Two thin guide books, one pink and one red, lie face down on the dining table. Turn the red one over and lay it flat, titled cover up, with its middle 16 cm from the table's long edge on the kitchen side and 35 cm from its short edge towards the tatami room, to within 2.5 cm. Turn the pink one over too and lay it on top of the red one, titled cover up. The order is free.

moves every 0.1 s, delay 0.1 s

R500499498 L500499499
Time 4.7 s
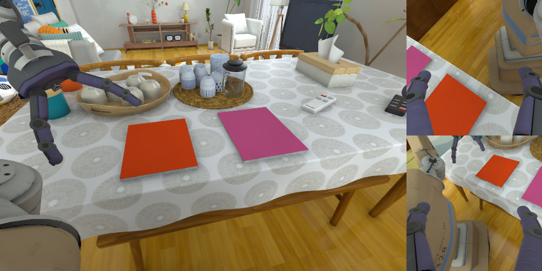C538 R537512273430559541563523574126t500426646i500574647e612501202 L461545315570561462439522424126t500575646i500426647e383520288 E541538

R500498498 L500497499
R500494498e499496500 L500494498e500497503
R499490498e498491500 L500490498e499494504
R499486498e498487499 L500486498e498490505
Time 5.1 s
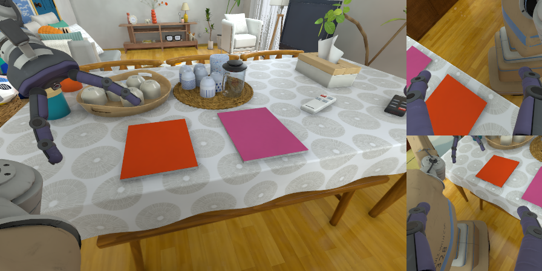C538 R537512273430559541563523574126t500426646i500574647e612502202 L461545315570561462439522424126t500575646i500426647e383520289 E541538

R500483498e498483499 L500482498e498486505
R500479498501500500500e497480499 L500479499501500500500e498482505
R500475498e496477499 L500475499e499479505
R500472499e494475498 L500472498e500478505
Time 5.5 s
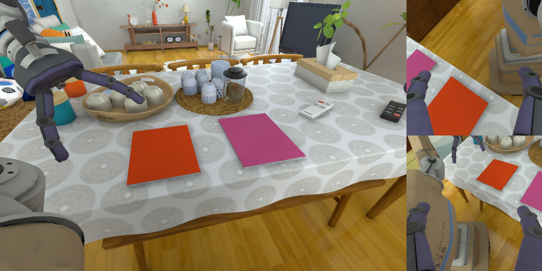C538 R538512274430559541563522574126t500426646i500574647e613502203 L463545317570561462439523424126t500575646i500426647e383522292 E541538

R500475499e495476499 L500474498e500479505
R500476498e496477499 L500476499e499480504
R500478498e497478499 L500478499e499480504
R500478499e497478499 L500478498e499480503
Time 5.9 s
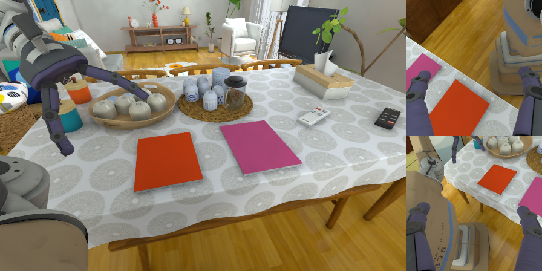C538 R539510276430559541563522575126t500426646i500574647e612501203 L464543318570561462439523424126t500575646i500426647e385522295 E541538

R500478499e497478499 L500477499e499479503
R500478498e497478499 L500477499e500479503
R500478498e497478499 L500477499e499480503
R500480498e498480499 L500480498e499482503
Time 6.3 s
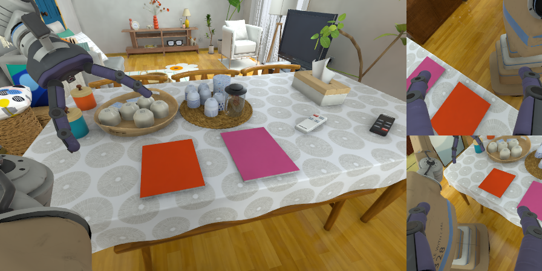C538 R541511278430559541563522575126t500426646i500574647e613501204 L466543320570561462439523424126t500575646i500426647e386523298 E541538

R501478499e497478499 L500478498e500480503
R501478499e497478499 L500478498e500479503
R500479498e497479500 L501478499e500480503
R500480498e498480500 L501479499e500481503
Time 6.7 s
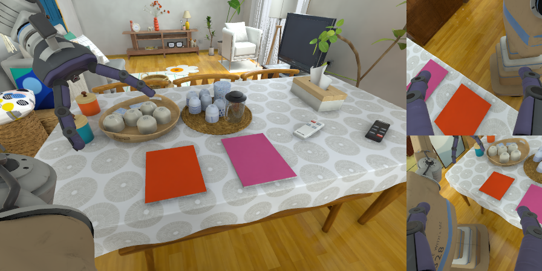C538 R542511279430559541563522575126t500426646i500574647e613501205 L467544321570561462439523424126t500575646i500426647e387523300 E541538

R500479498e498479500 L500479499e500481503
R500478499e497478500 L500478498e500480503
R500478499e497478500 L500478498e500479502
R501479498e498479500 L500479499e500480502
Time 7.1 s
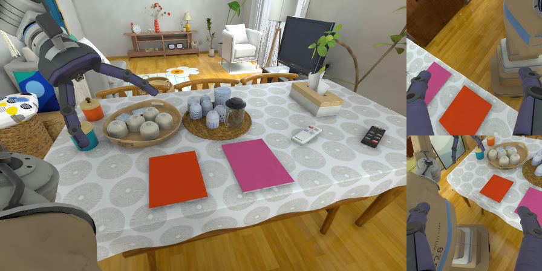C538 R543511281430559541563522575126t500426646i500574647e613501205 L468544322570561462439523424126t500575646i500426647e387524302 E541538

R501479498e498479500 L500478499e500480503
R500480498e498479500 L500479498e500481503
R500478498500500500500e498478500 L500478498e500480502
R500479498e498479500 L500479498e500480502
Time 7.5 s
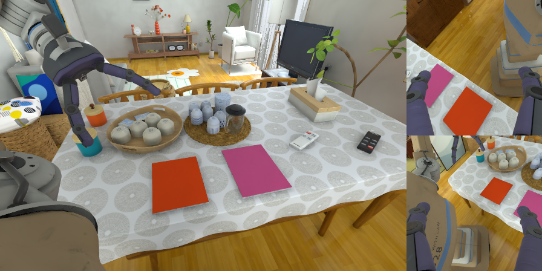C538 R544511282430559541563522575126t500426646i500574647e613501206 L469544324570561462439523424126t500575646i500426647e388524304 E541538

R500479499e498478500 L501478499e501480503
R500478499e498478500 L501478499e501479503
R501477498e498478500 L500477498e501479503
R501477498e498478500 L500477498e501479503
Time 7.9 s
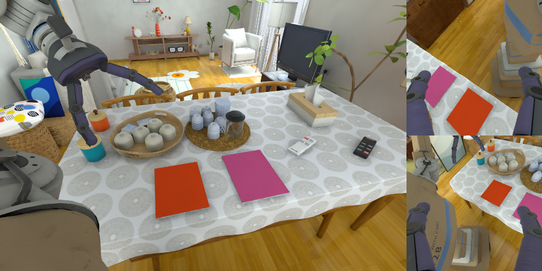C538 R545511283430559541563523574126t500426646i500574647e613501206 L470544325570561462439523424126t500575646i500426647e389525305 E541538

R500478498e498478500 L500478498500500500500e501479503
R500480498e499479500 L500479498e501480503
R500482498e500480500 L500481499e500482503
R500485498e501483500 L501485498e500485503
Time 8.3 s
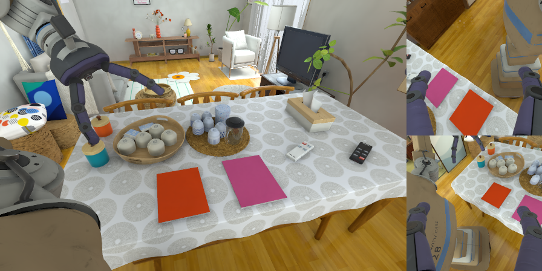C538 R546512283430559541563523574126t500426646i500574647e614501206 L470545325570561462439522424126t500575646i500426647e389525307 E541538

R500489499e501487500 L501489498e500489503
R501493499 L500493498500500500500e501495503
hold
hold
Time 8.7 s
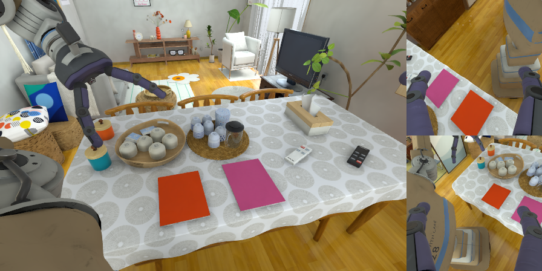C538 R546514284430559541563523574126t500426646i500574647e614501206 L471546326570561462439522424126t500575646i500426647e390526308 E541538

hold
E500501
E504514
E512538
E520562
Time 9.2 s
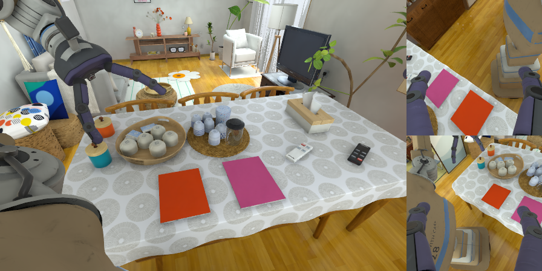C540 R547513284431559542563523574126t500426646i500574647e614500206 L471546326569561461438522424126t500575646i500426647e390525309 E542539

E522569
E517553
hold
hold
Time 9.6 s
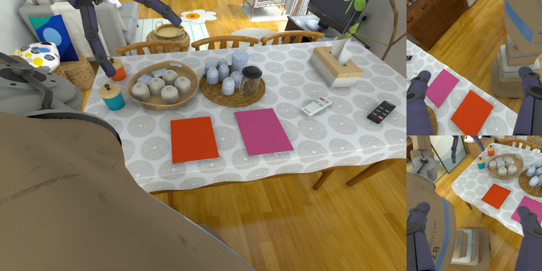C554 R551508283434559547569523568126t500426646i500574647e612495199 L479541331566561456432522430126t500575646i500426647e397521321 E546554

hold
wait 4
L501499499
L504503500501501500500
L509509502503503501500
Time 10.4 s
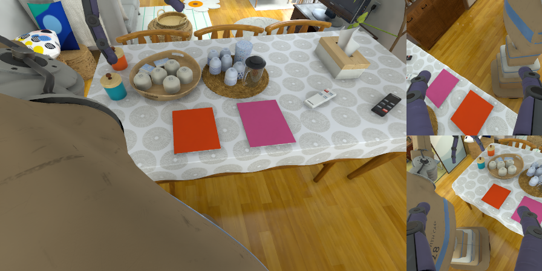C556 R551508283435559548570523568126t500426646i500574647e611495199 L480541332565561455432522430126t500575646i500426647e398520322 E547555

L514515504504504501500
R500499498 L518521506506505500500
L523526506507506500500
L527532505507507499500e516508522
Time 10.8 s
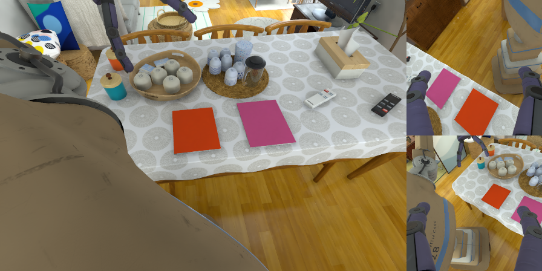C556 R551508283435559548570523568126t500426646i500574647e611495199 L486548334562564455428525436126t500575646i500426647e401522328 E547555

L531537503508507497500e517514522
L534540500508507495500e518521523
L537544496507507493500e520528523
L538546492506505491500
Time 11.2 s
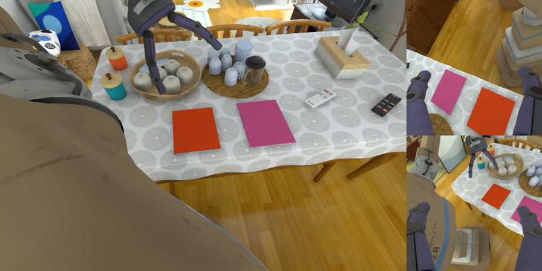C556 R551508282435559548570523568126t500426646i500574647e611495198 L499564336559567455422534448126t500575646i500426647e408528338 E547555

L537545489506502490500e516541514
L536544486505499489500e513547508
L534543484503495488500e508549500
L529539485502491488500e502549491
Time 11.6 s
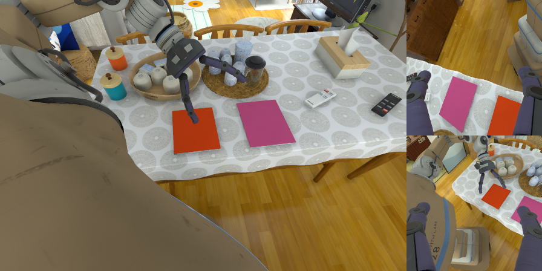C556 R551508282435559548570523568126t500426646i500574647e611495198 L515584332566561456425548454126t500575646i500426647e415545344 E547555

L522536487502487490500e497551482
L515535490501483492500e492550473
L507534495500479495500e488544466
L498533500500477499500e485536462
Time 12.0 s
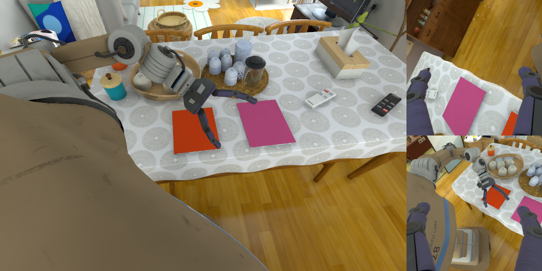C556 R551508282435559548570523568126t500426646i500574647e611495198 L525601328581551470442559444126t500575646i500426647e415566337 E547555

L489533503500476502500e483530457
L480533505500476505500e482523454
L472532506500476508500e482515455
L466531506500477511500e483509456
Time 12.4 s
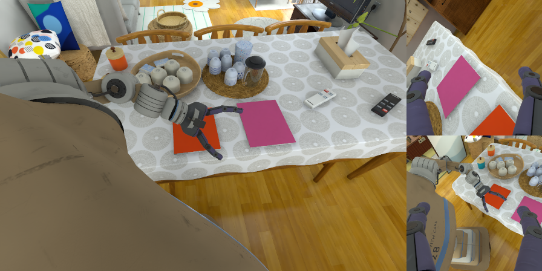C556 R551508282435559548570523568126t500426646i500574647e611495199 L522615330585552498463558427126t500575646i500426647e408579320 E547555

L463528505499479512500e485505460
L464524503499482511500e488501465
L466520501499485511500e489499470
L470515499499488510500e492497476
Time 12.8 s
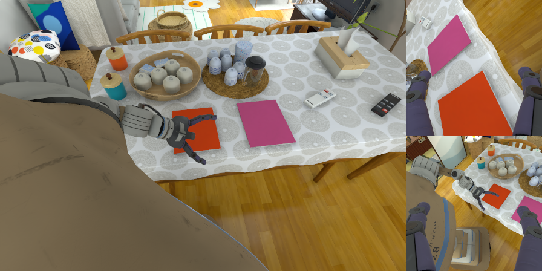C556 R551508283435559548570523568126t500426646i500574647e611495199 L506628333573565522478552417126t500575646i500426647e401581302 E547556

L477510498500491507500e496496483
L485506498500494505500e497498489
L493502499e499500496
Le501501500
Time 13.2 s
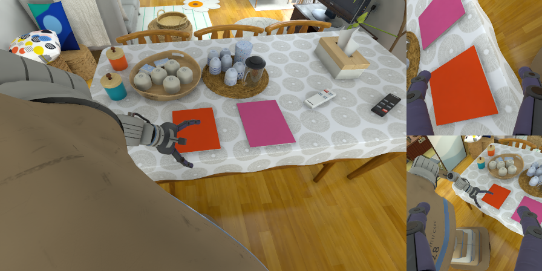C556 R551508283435559548570523568126t500426646i500574647e611495199 L496634334561573530484549414126t500575646i500426647e398579294 E547555

L500499499
hold
hold
L501508501500498500500
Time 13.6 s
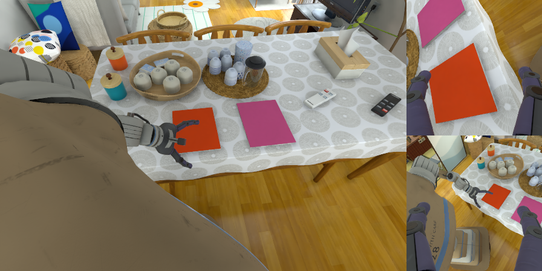C556 R551508283435559548570523568126t500426646i500574647e611495199 L495634334561573531484549414126t500575646i500426647e398580293 E547555

L502521504501495499500
L502534506502494499500
L503543507502493499500
L503542506502494499500
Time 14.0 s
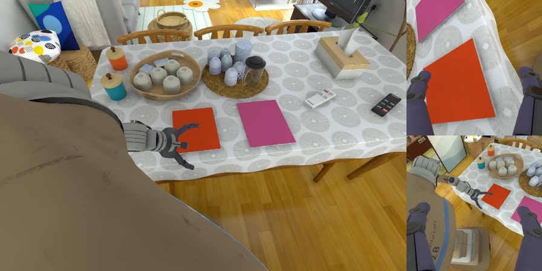C556 R551508283435559548570523568126t500426646i500574647e611495199 L496643336560572535490550414126t500575646i500426647e403587284 E547555

L502536506501496500500
L501523504
hold
L499500499
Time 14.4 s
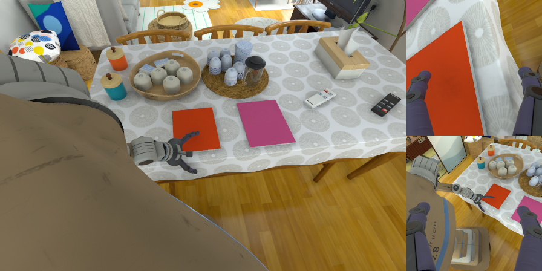C556 R551508283435559548570523568126t500426646i500574647e611495199 L497658339558571539495551414126t500575646i500426647e412595277 E547555

hold
hold
hold
hold
L500497499
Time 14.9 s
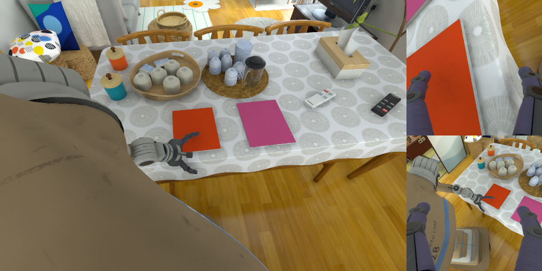C556 R551508283435559548570523568126t500426646i500574647e611495199 L497659339558571539495551414126t500575646i500426647e412595277 E547555

hold
hold
hold
L500500499
L500502499
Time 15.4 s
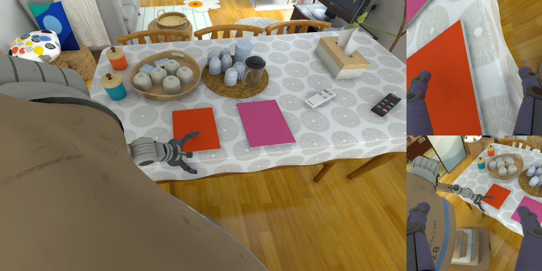C556 R551508283435559548570523568126t500426646i500574647e611495199 L497658338558571539495551414126t500575646i500426647e412595277 E547555

L500504500
L499505500
L499505499
L500504498
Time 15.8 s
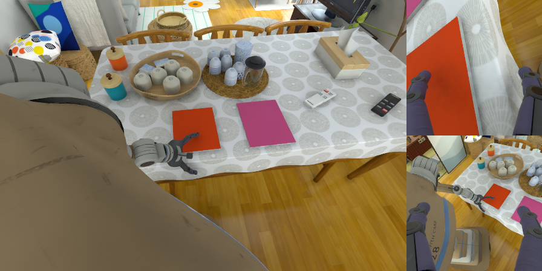C556 R551508283435559548570523568126t500426646i500574647e611495199 L497661339558571539495551414126t500575646i500426647e412595277 E547555

L500504499
L500504499
L500504499
L500504499
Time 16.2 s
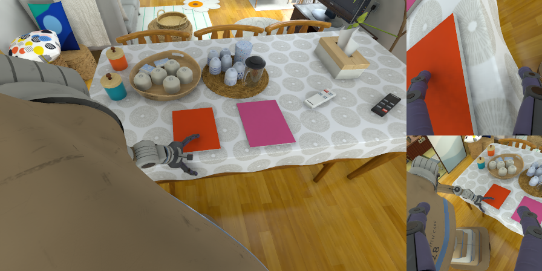C556 R551508283435559548570523568126t500426646i500574647e611495199 L497663339558571539495551414126t500575646i500426647e413596277 E547555

L499505499
L499504499
L499505500
L500498500i500503501
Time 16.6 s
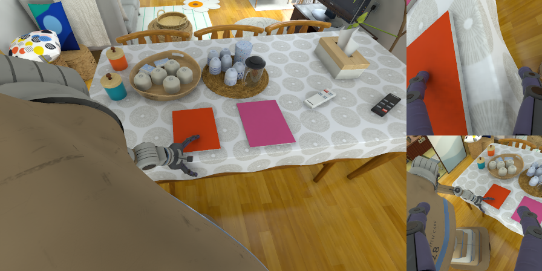C556 R551508283435559548570523568126t500426646i500574647e611495199 L497665338558571540495552415126t500575646i500423645e414596277 E547555

hold
Li500505502
hold
L499499499i500504502
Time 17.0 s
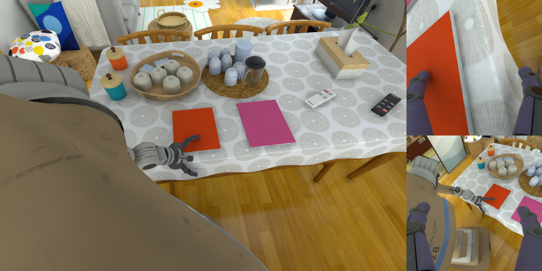C556 R551508283435559548570523568126t500426646i500574647e611495199 L497664339558571540495552415126t500575646i500425646e414596277 E547555

Li500504502
L498501499501500500500
L496506497503500500500
L492510493505500500500i500505502
L485511488508500500500
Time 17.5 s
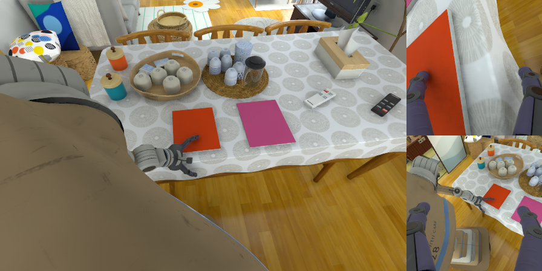C556 R551508283435559548570523568126t500426646i500574647e611495199 L496666338558569542495555417126t500574646i500422645e414596275 E547555

L479510484510500501500i500510504
L475509481511500502500i500512505
L474509479511499502500i500514505
L472509477512499503500i500516506
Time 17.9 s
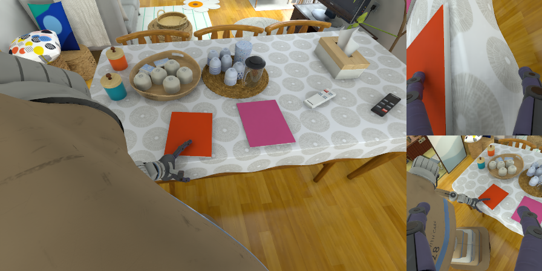C556 R551508283435559548570523568126t500426646i500574647e611495199 L488669333558563552493567426126t500575646i500419644e413593266 E547555

L471508477513499503500i500517506
L470508477513498504500i500519507
L471508479513498505500t500496501i500513505
L473507481512498505500t500493502i500517506
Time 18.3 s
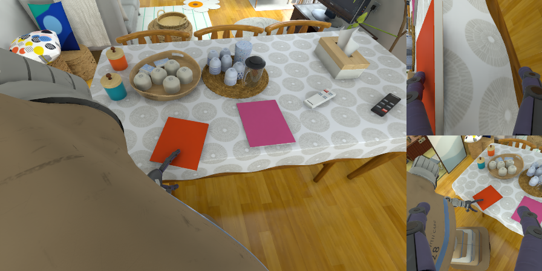C556 R551508283435559548570523568126t500426646i500574647e611495199 L477672325554554564490580441126t500575646i500420644e414589256 E547555

L475506482512498505500t500494502i500516506
L478503485512497506500
L482496491511497506500
L490484499510497506500
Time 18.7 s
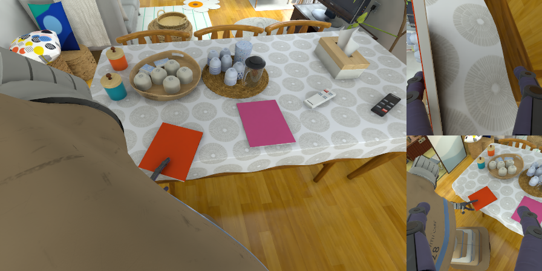C556 R551508283435559548570523568126t500426646i500574647e611495199 L468672319549545575485589457126t500568648i500422645e417588250 E547555

L496479504508497505500t500499500i500512504
L500486503505498502500i500507502
L500495501t500498500i500506501
Lt500498498i500500497
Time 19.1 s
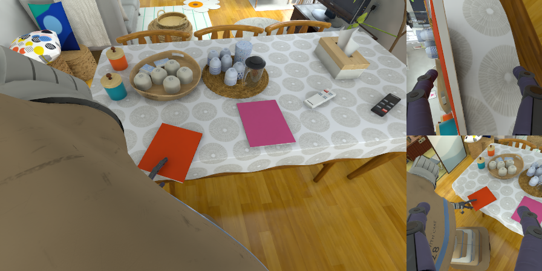C556 R551508283435559548570523568126t500426646i500574647e611495199 L466667320544541580481591464114t500567648i500436650e418585246 E547555

Lt500493498i500503497
Lt500496499
Lt500488501i500515502
L500499500t500500499i500500499
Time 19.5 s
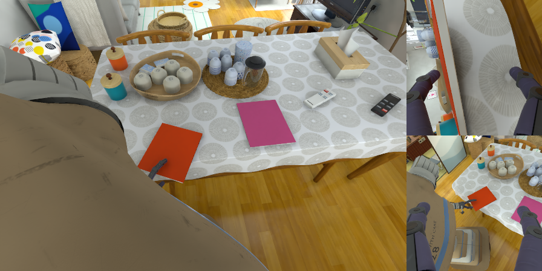C556 R551508283435559548570523568126t500426646i500574647e611495199 L466667320544540580481592465104t500561647i500440647e418585246 E547555

Lt500495500i500510500
Lt500504499i500495498
L500496500501499499500t500500499i500500499
L501492499503498498500t500490500i500513500
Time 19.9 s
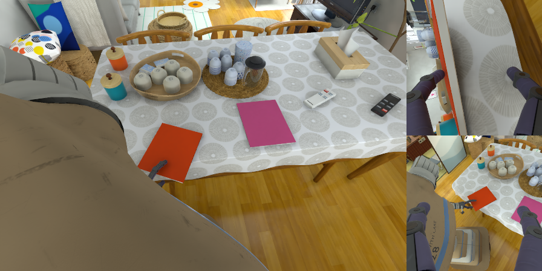C556 R551508283435559548570523568126t500426646i500574647e611495199 L466667320544540580481592465095t500558647i500446647e418586246 E547555

L501492498504498498500t500494499i500503499
L501494498505498498500t500492500i500503499
L501495498506497497500t500499500i500502499
L501495497506496497500t500496500i500504500
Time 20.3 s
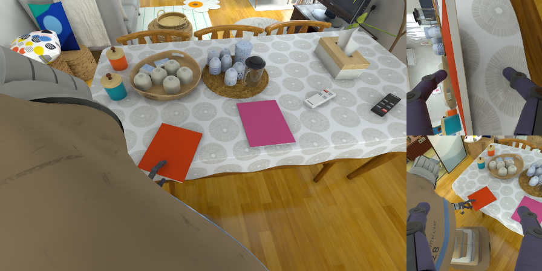C556 R551508283435559548570523568126t500426646i500574647e611495199 L467664320543534584485594470083t500550646i500451647e420586245 E547555

L500495497506496497500t500492500i500505500
L500495497507497497500t500490500i500508500
L500495497507497497500t500491500i500511500
L500495497507496497500t500494500i500505500
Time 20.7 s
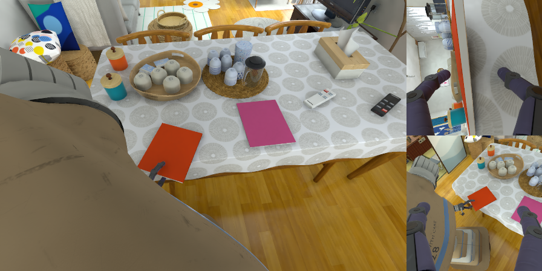C556 R551508283435559548570523568126t500426646i500574647e611495199 L467662319539524589490597478067t500542646i500458647e426588243 E547555

L500496499t500496500i500505500e507506502
L500498499502499499500t500497499i500506499e497504507
Lt500489498i500517497e493504510
L500499500t500495500i500505500e495505509
